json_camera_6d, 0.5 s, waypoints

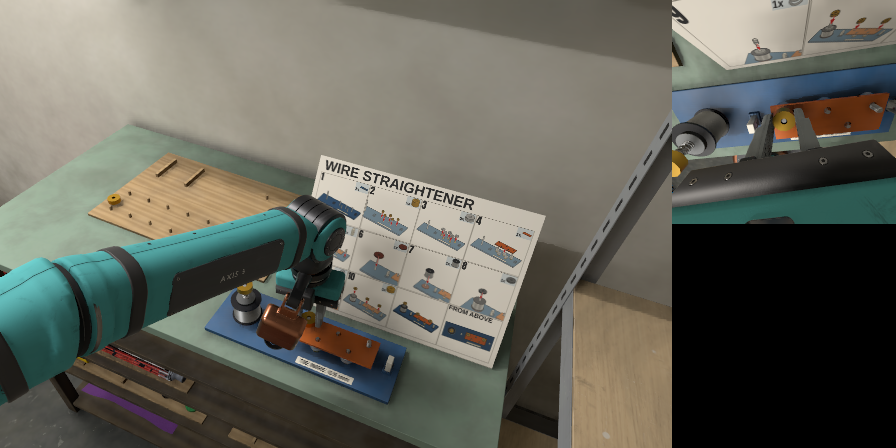R -50 173 859, -7 74 67, 96 23 -16, 29. Camera 763, 7 -74 -67
{"arm": {"position": [-0.050, 0.173, 0.859], "rotation": [0.274, -0.628, 0.728, 0.960, 0.230, -0.163], "gripper": 0.029}}

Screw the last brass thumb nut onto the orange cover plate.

{"arm": {"position": [-0.051, 0.161, 0.849], "rotation": [0.271, -0.626, 0.731, 0.960, 0.228, -0.160], "gripper": 0.044}}
